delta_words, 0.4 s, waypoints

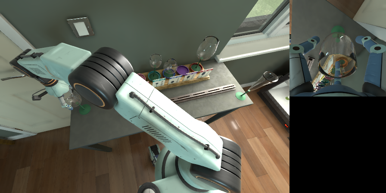R -392 552 283, 0 100 -1, -23 1 97, 102, tips 0 -59 146, 51 29 147, -51 29 147. Base. Head -14 62. Camera 717, 0 88 47, 100 0 0

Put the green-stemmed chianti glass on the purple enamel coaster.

R right 0 close 28t500515500i487492500m513492500 B500500500 E501500
